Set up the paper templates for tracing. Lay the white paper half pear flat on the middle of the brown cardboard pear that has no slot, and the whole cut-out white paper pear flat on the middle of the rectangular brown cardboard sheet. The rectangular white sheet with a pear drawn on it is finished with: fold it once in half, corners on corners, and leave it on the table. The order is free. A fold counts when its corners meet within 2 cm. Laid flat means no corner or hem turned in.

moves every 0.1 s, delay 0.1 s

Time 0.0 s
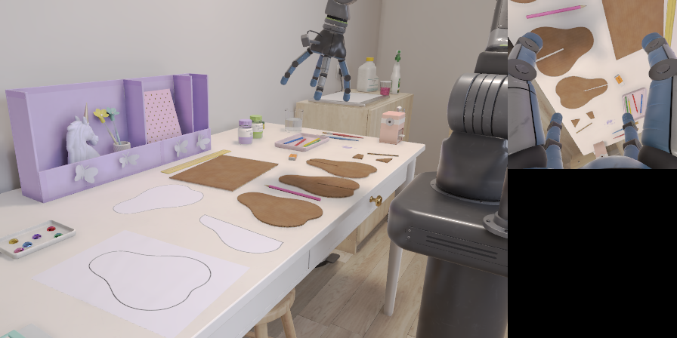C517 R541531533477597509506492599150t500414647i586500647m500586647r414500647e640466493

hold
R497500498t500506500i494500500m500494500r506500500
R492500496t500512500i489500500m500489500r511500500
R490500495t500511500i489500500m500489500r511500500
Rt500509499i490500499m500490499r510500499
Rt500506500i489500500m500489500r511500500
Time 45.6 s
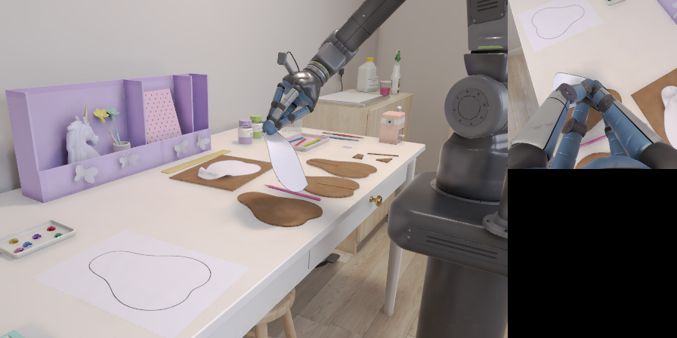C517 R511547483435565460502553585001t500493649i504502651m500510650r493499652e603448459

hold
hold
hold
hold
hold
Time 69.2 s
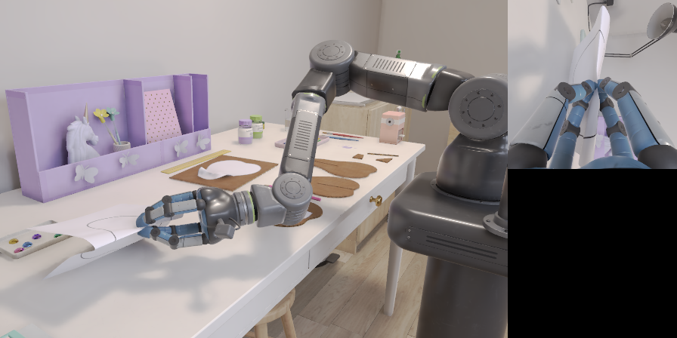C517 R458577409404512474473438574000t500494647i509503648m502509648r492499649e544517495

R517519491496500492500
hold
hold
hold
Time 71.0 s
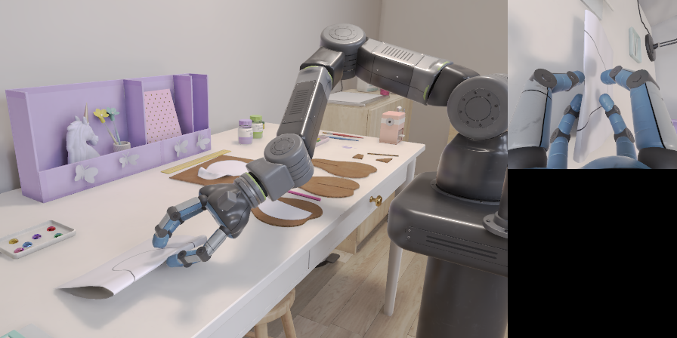C517 R467583404424554464451489586034t500475646i526500646m500525647r475500646e550504498

R502493495488499481500
R502490494488499482500
R501489492488499482500
R501489492488499483500
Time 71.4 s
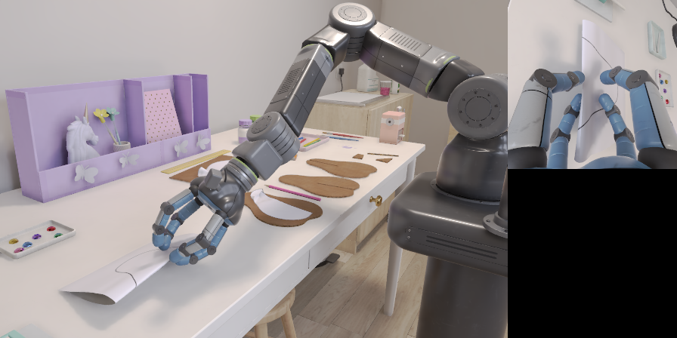C517 R468581402436563456450509586034t500475646i525500646m500525646r475500646e552496496

R502491492489499483500
R501490493489499485500
R499486493489500486500
R497484494489500487500
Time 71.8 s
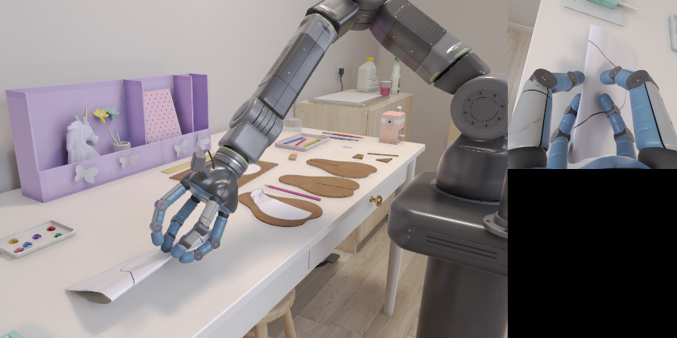C517 R469578399450568447453530583034t500475646i525500646m500525646r475500646e554480481

R499483493489500485500
R501486494489499484500
R502491495492499487500
hold
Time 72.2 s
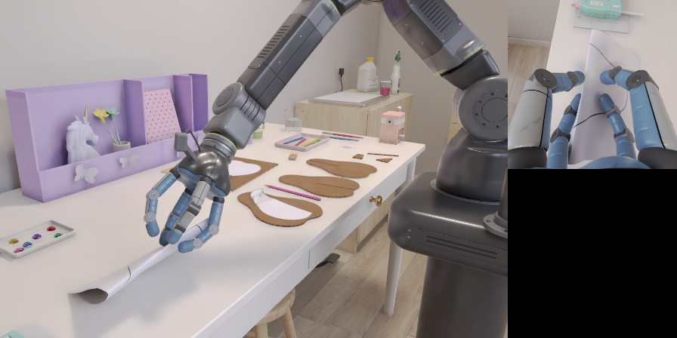C517 R469572396462568437460549577034t500475646i525500646m500525646r475500646e557469462

hold
hold
hold
hold
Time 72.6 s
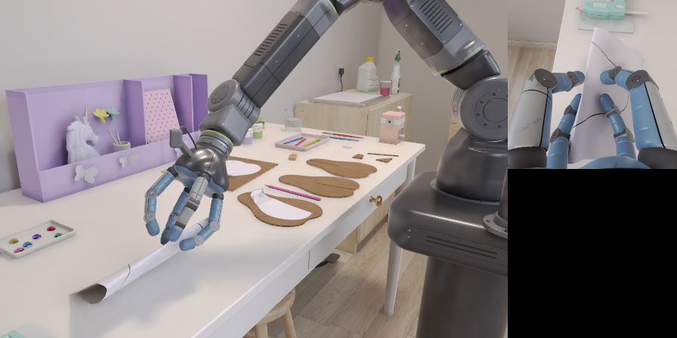C517 R469572396465568436461552576034t500475646i525500646m500525646r475500646e556469460

hold
hold
R500508498t500496500i504500500m500504500r496500500
R500515496t500490500i509500500m500510500r490500500
R501520495t500489500i511500500m500511500r489500500
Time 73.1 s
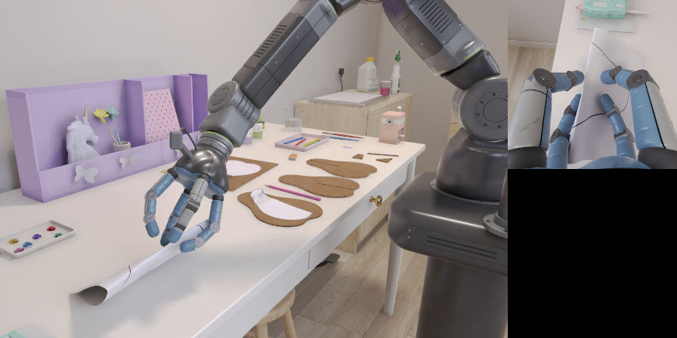C517 R469573395465568436461552576038t500473646i527500646m500527646r473500646e556470460

R501521496
R501520497
R501518498m500502500
R500516499
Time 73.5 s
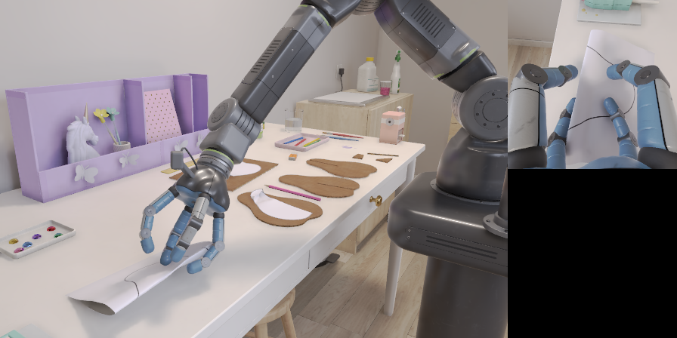C517 R469580394465568436461552576057t500463646i536500647m500536646r464500646e552474462

R500515499
R500513500
R500511500
R500509500
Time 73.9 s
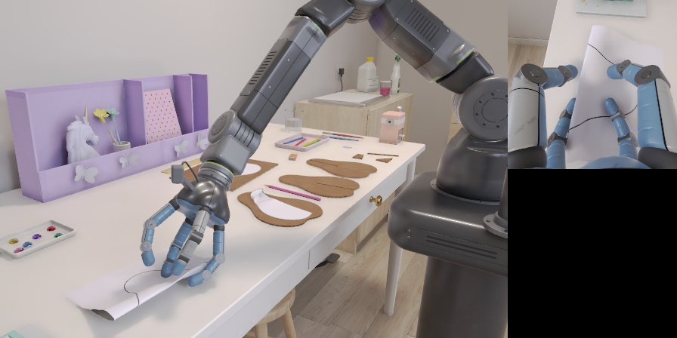C517 R470585394465568436461552576058t500463646i537500647m500537647r463500646e549478464

R500508500
R500506500
hold
R500502500r499501501
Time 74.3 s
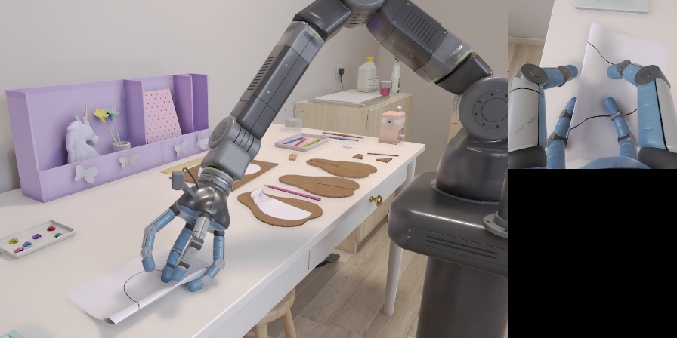C517 R470588394465568436461552576056t500463646i537500647m501535646r464499646e548480465

hold
Rm499503501
Rt500497500i503500500m498506501r495502501
R499501499t500491500i509500500m498514501r488502501
R499500499t500486500i514500500m498522500r480502500
R499500498t500485500i516500500m498529499r472502499
Rm497528499r473502499
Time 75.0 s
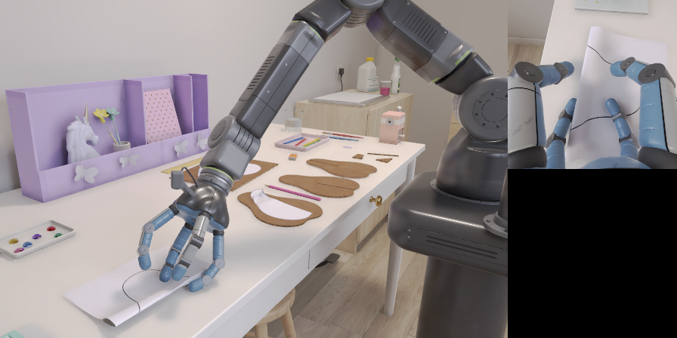C517 R469587394465568436461552576070t500455646i544500647m501541646r459499646e548479465

R500503499m496525499r475503499
Rt500498500m496521499r479504499
R501505499m495520499r480504499
R501505499r481505499
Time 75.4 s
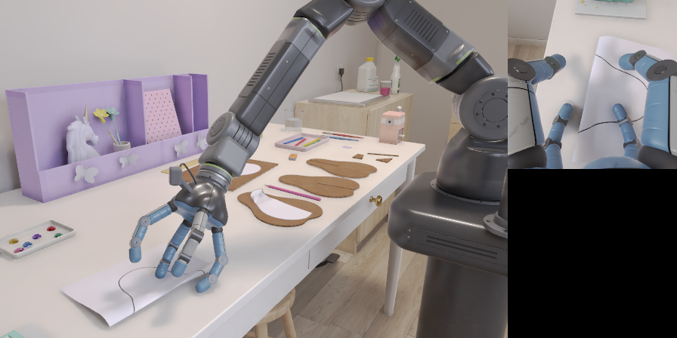C517 R469585393464568436461552576095t500445646i555500647m502556645r446498645e549478464

R500505499m494517500
hold
R500505499r484505500
Rm495514500
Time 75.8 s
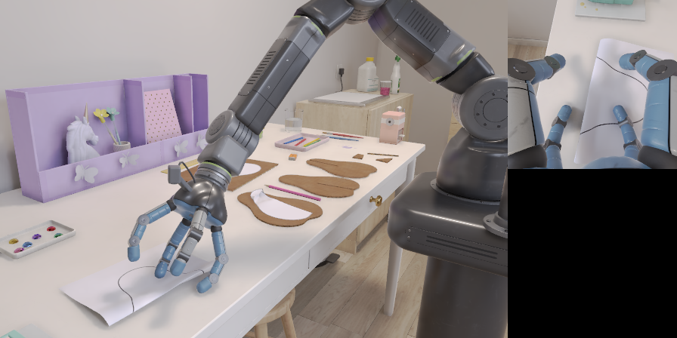C517 R468585392464568436461551576098t500444646i555500647m500558646r442499645e549478463

R500505499r486505500
R500505499m496512500r487504500
Rr488504500
Rm497510500r489503500
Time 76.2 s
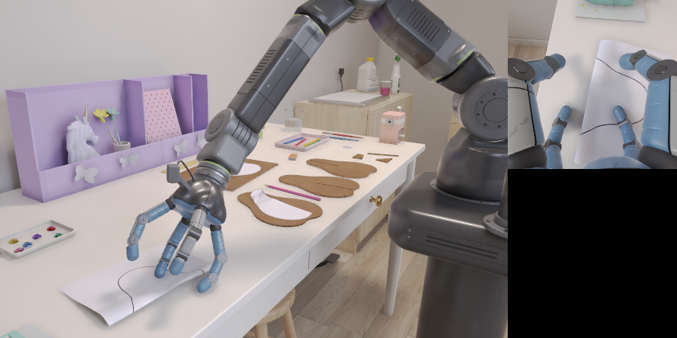C517 R468584392465568436461551576100t500444646i555500647m499560646r440501646e549477462

Rm498509500r490503500
Rr491503500
Rm498508501r492502500
R501504499m498507501r493502500
R501492499m498506500
R501480499m498506500r494502500
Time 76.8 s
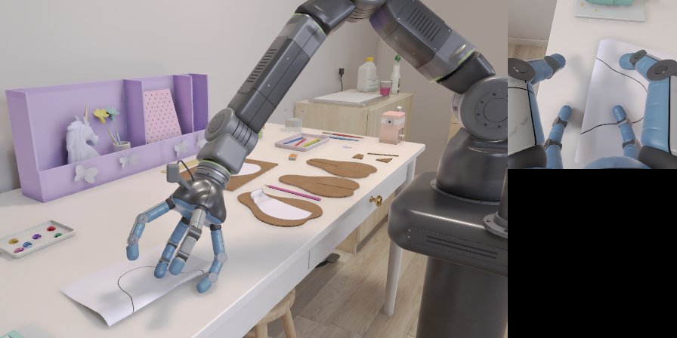C517 R468584392465569436461551577100t500444646i555500647m499560647r440501647e549477462

R500478499m499503500r497501500
R500486500m502494500r506498500
Rm502492500r508498500
Rm502493499r508498500
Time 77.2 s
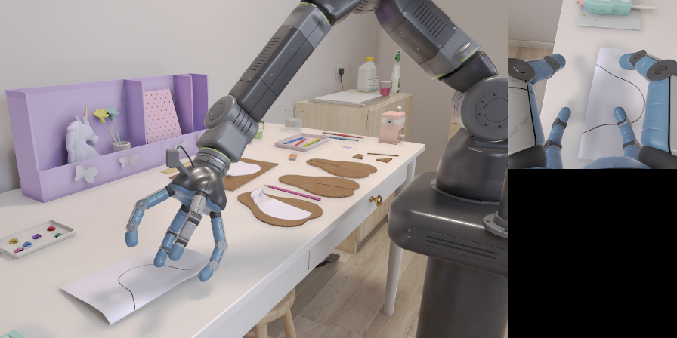C517 R468578392465568436461552576101t500444646i555500647m499561647r438501647e552474460

hold
R500497501t500496500i505500500m501502500r498499500
R503486506t500490500i510500500m500509500r491500500
R506473511t500485500i515500500m500514500r486500500
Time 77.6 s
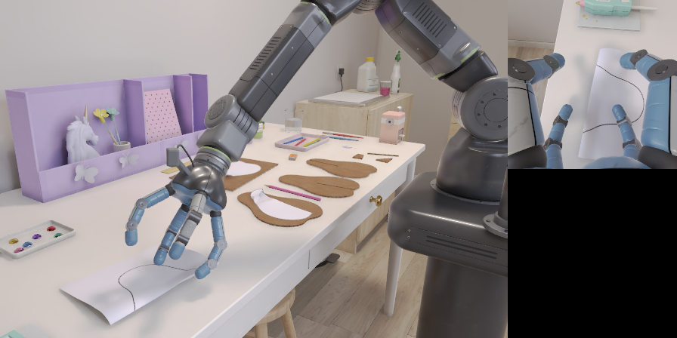C517 R469577392465568436461552576104t500440647i560500647m500560647r440500647e553473460

R509463515t500483500i517500500m500517500r483500500
R510460517t500484500i518500500m500518500r482500500
R510460518t500486500i516500499m500516499r484500499
R510460518
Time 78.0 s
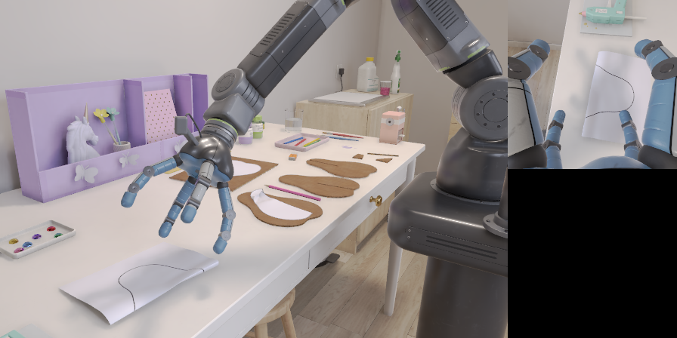C517 R471565397464568436461552576143t500421647i580500647m500580647r420500647e560466460

R510460517t500495500i504500500m500504500
R510459517
R509459518
R509462517t500501500
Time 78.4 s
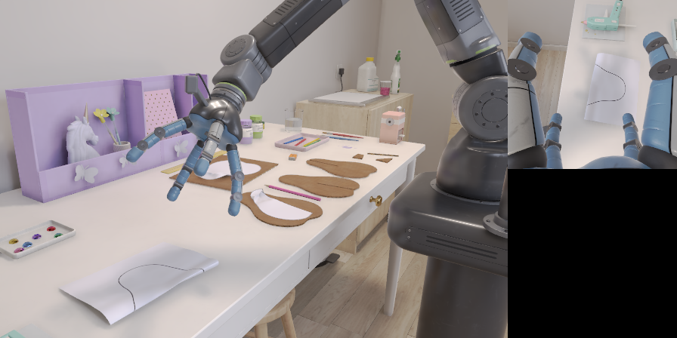C517 R475551403464568436461552576150t500413647i587500646m500586646r414500646e571459459

R506474511t500501500
R504487506
R501496502
hold
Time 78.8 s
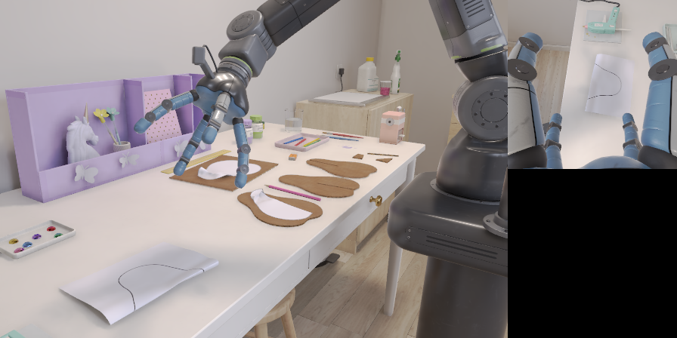C517 R477543407465568436461552576150t500414647i586500647m500586647r414500646e578455457

hold
hold
hold
hold
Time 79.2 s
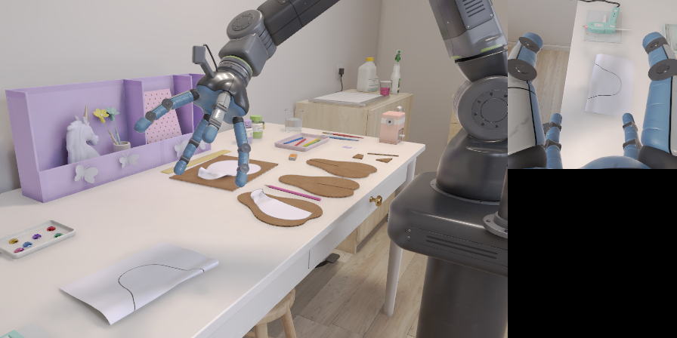C517 R477543407465568436461552576150t500414647i586500647m500586647r414500646e578455457

hold
hold
hold
hold
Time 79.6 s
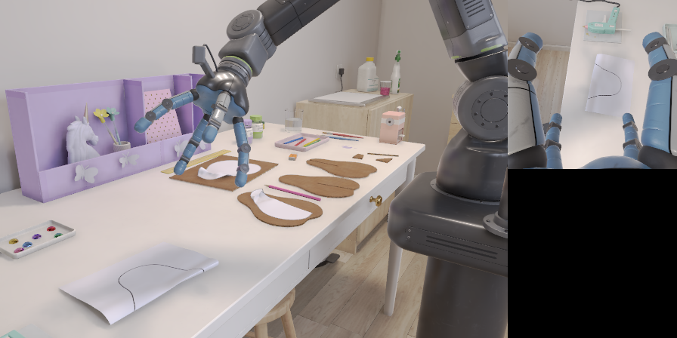C517 R477543407465568436461552576150t500414647i586500647m500586647r414500646e578455457

done
